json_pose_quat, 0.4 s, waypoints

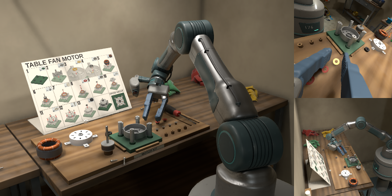R 558 -43 58, -49 65 -58, 76 65 9, 33. Base. Camera -441 611 579, 78 -51 -35, -56 -83 -2
{"arm": {"position": [0.558, -0.043, 0.058], "rotation": [0.400, -0.353, -0.815, -0.226], "gripper": 0.033}, "base": [0.000, 0.000, 0.000]}

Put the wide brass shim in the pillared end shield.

{"arm": {"position": [0.551, -0.037, 0.038], "gripper": 0.025}}
